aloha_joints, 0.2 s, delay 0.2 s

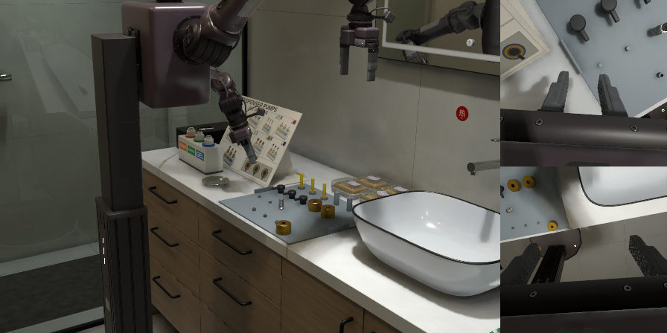R joints -22 139 31 102 -77 43 130, 460 -318 499, 0 0 -100, 0 -100 0, 110. L joints 27 64 -59 117 -48 -35 -94, 408 198 135, 32 -19 -93, -50 -87 1, 36. Torso joints 885. Base. Camera -519 -1685 746, 42 86 -29, 90 -44 0
[0.475, 1.115, -1.029, 2.044, -0.836, -0.607, -1.638, 0.32, -0.384, 2.425, 0.536, 1.782, -1.352, 0.748, 2.269, 1.00, 0.885, 0.000, 0.000, 0.000]

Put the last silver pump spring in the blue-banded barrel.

[0.729, 0.644, -1.167, 1.780, -1.310, -0.732, -1.257, 0.32, -0.381, 2.423, 0.535, 1.784, -1.354, 0.748, 2.268, 1.00, 0.885, 0.000, 0.000, 0.000]
